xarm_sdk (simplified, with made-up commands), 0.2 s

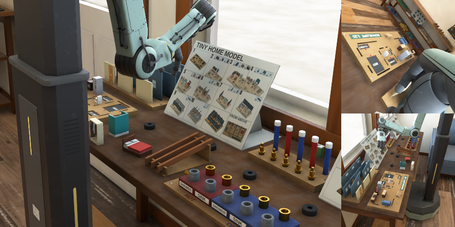R 427 252 178, 10 12 -99, -41 91 7, 17, tips 19 31 148, 20 81 150, 8 52 90, -13 48 80. Base. Camera -630 -1288 721, 53 77 -36, 82 -57 2
arm.set_servo_cartesian([427.4, 251.8, 177.6, 176.0, 7.9, -156.4])
arm.set_gripper_position(123)
arm.move_thumb(19.3, 30.9, 148.4)
arm.move_index(20.1, 81.1, 149.9)
arm.move_middle(7.9, 52.1, 89.7)
arm.move_ring(-13.4, 48.1, 79.6)
base.move(0.0, 0.0, 0.0)

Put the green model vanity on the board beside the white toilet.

arm.set_servo_cartesian([427.4, 251.7, 177.7, 176.1, 7.9, -156.4])
arm.set_gripper_position(122)
arm.move_thumb(19.5, 31.7, 148.4)
arm.move_index(19.7, 81.2, 149.9)
arm.move_middle(8.0, 52.0, 89.6)
arm.move_ring(-13.4, 48.1, 79.7)
base.move(0.0, 0.0, -6.0)
